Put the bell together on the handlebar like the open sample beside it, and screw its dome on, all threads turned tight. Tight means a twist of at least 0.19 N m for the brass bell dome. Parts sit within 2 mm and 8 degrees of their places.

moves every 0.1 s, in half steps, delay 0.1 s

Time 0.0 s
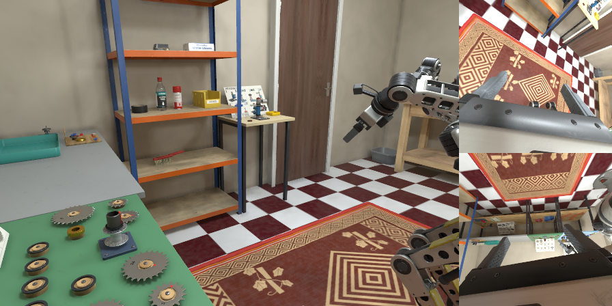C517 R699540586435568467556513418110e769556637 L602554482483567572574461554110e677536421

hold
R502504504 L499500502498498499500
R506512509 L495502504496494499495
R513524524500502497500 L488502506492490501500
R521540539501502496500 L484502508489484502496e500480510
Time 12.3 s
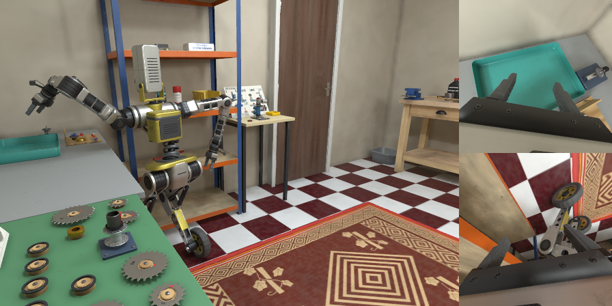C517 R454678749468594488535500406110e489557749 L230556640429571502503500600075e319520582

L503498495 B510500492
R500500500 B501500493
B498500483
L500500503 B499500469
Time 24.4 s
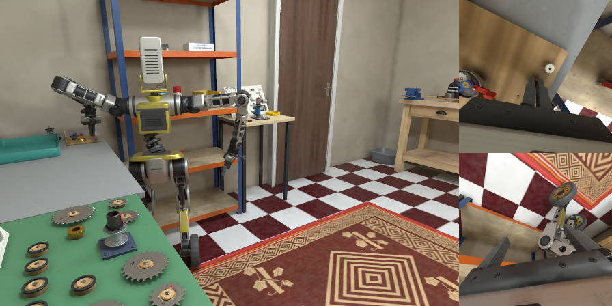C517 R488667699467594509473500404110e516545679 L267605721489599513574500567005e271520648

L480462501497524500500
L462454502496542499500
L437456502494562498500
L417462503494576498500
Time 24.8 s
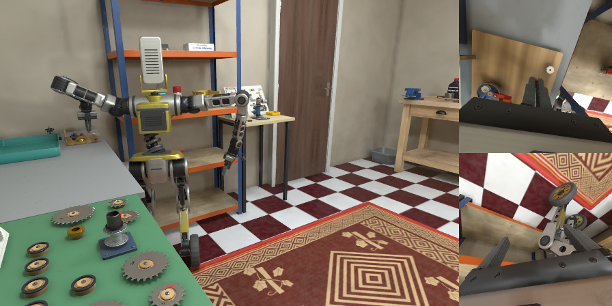C517 R488667699467594509473500404110e516545679 L261597721492599513588501547005e272520646

L403468503495582497500
L393470503497586498500
L386472506498588499500
L384474504500588500500
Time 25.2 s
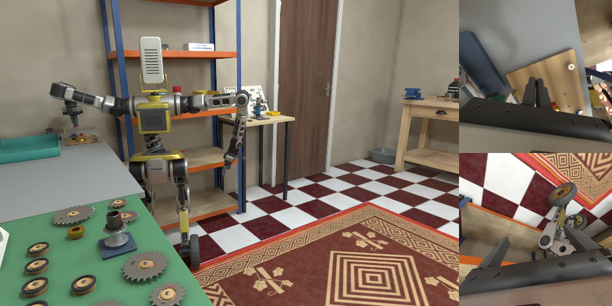C517 R488667699467594509473500404110e516545679 L239589722502599512599499487005e267528648

L403482503501576498500
L427488503503560500500e471564558
L437490502504554501500e475586563
L446496501504546501500
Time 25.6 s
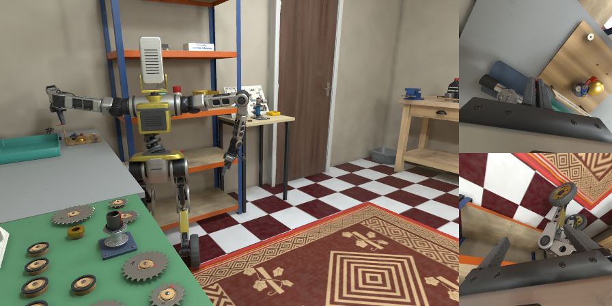C517 R488667699467594509473500404110e516545679 L220585722510599511579499438005e260541660

L458508500503536500500
L467512499500532500500
L474510502499524502500
L483512503499514502500
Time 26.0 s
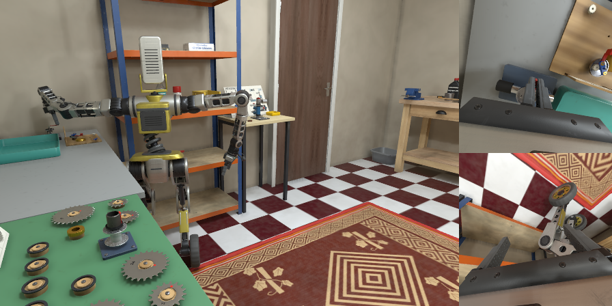C517 R488667699467594509473500404110e516545679 L211587722515598510559499419005e258558676

L490510500500506503500
L496506499
L498502499
L500502500500500500500
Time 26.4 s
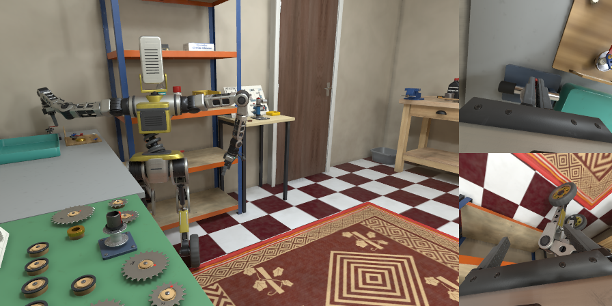C517 R488667699467594510473500404110e516545679 L210589722515598510555500417005e258558679

hold
hold
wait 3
L500504503
L500508503
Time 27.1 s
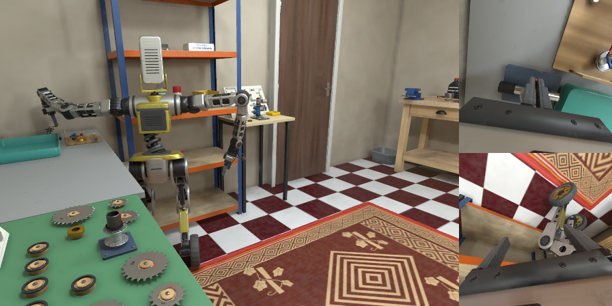C517 R488667699467594509473500404110e516545679 L210589722515598510555500417005e258559679

L500508503
L500506500
L500508500
L500508500
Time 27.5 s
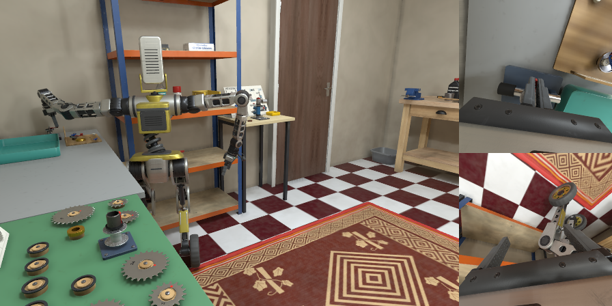C517 R488667699467594509473500404110e516545679 L210591723515598510555500417005e258559678

L500510500
L500512500
L500506500
L500504500
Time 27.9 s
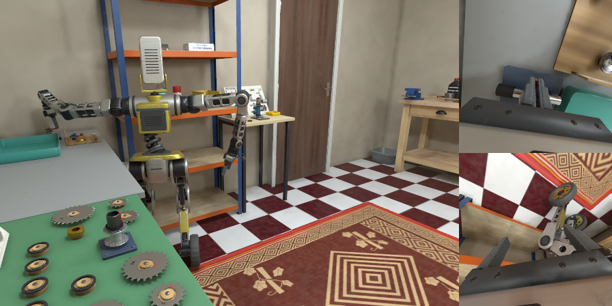C517 R488667699467594510473500404110e516545679 L210592723515598510555500417005e258559677

L500504500
hold
hold
L500504500500500500511
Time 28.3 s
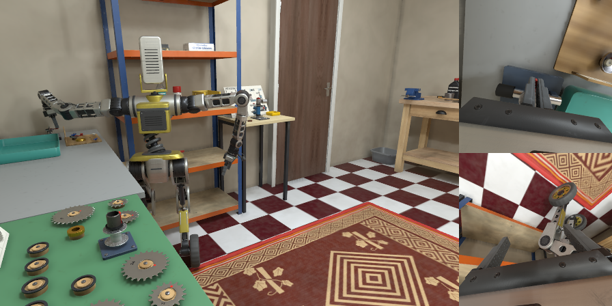C517 R488667699467594509473500404110e516545679 L210592723514598510555500417005e258559677

hold
hold
hold
L500494500
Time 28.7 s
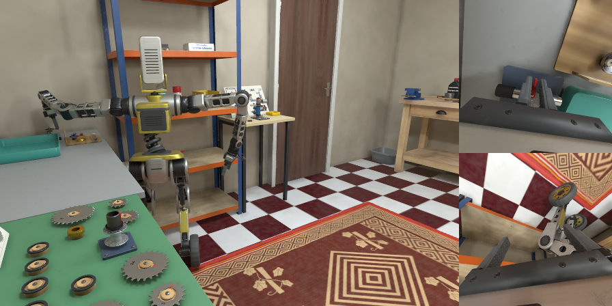C517 R488667699467594509473500404110e516545679 L210593723514599510555500417016e258559676

L502484501500496500500
L509476501504490501505e498478472
L522470501509482501500e501446430
L537470504512476501506
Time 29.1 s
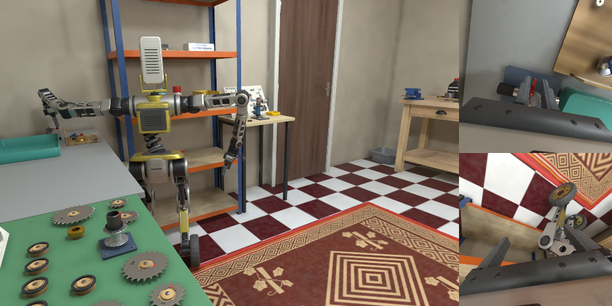C517 R488667699467594509473500404110e516545679 L211589723513598513560502420021e258557674

L550482508513472499500e524386414
L559496507515468496500e532398423
L559500503516466494505e533432433
L574506503521462495500
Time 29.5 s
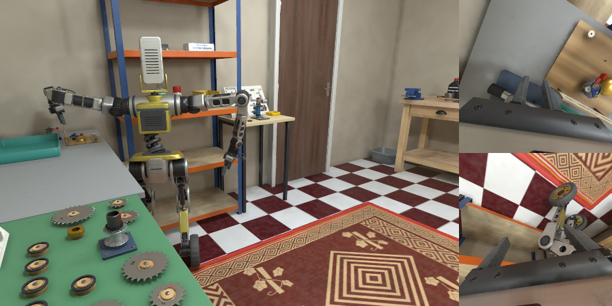C517 R488667699467594509473500404110e516545679 L222586724509597524576509435032e262537657

L597514505525454493506
L611516505528448488500
L615518507529448484505
L609522508530452482500
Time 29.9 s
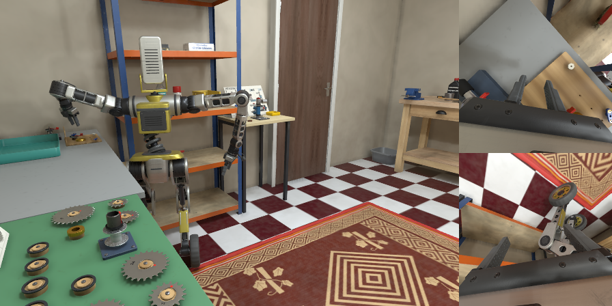C517 R488667699467594510473500404110e516545679 L243589725503590544594513467043e272526640

L599522509530456482500
L579524509524464483500
L557528513518472485500
L534526511512482489500
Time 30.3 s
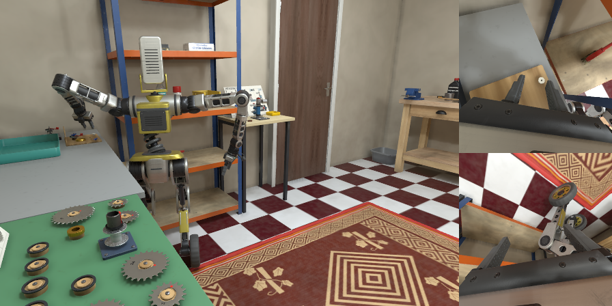C517 R488667699467594510473500404110e516545679 L262594727497580561600504499043e282518633

L517520507507492493503
L507512505504498498500
hold
L499502502
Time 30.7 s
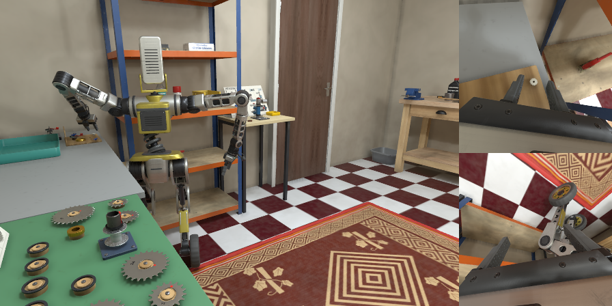C517 R488667699467594509473500404110e516545679 L266598729497576564600500506046e282515636

hold
hold
hold
L498508506500500500485
L498518510500500500484
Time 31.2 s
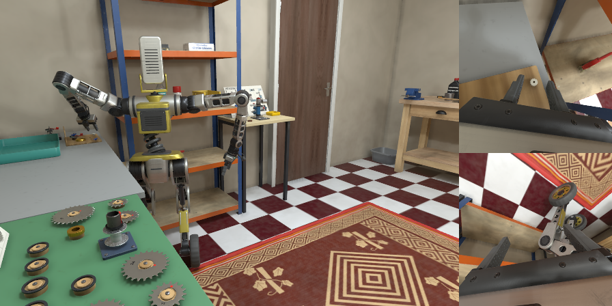C517 R488667699467594509473500404110e516545679 L265598729497577564600500505046e281515636

L498522510
L500518507
L500514507
L500514507
